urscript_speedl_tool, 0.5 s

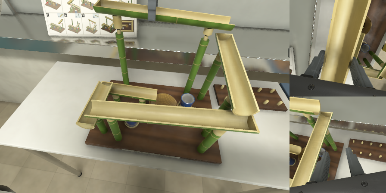R 330 169 257, -21 69 69, 96 0 29, 34. L 23 163 437, 0 100 0, -14 0 -99, 51. Base. Head 8 52. Camera 512, 0 78 62, 100 0 0

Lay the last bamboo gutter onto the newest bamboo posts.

speedl(in_tool([0.000, 0.000, 0.000, 0.00, 0.00, 0.00]), a=5) # right
rq_move(176) # right
speedl(in_tool([0.001, 0.002, 0.029, 0.00, 0.00, 0.02]), a=5) # left
rq_move(161) # left
set_base([0.000, 0.000, 0.000])
set_head([0.00, 0.00])
